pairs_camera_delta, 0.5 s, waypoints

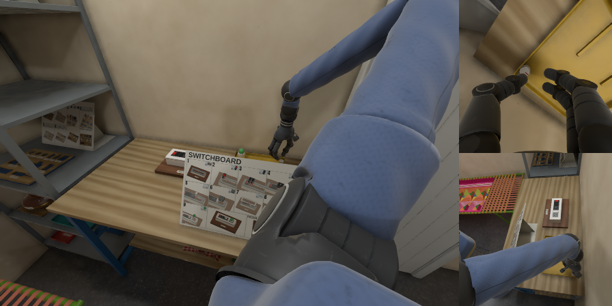R 276 8 959, 0 81 59, -89 26 -37, 29, tips 0 -27 177, 15 25 178, -15 25 178. Head -58 36. Camera 648, 0 -81 -59

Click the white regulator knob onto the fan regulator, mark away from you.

position x=+0 y=+20 z=+15 grip=+1 thumb thumb_x=+0 thumb_y=+0 thumb_z=+0 index index_x=+0 index_y=+0 index_z=+0 middle middle_x=+0 middle_y=+1 middle_z=+0 | head pan=+0.1 tilt=+0.0
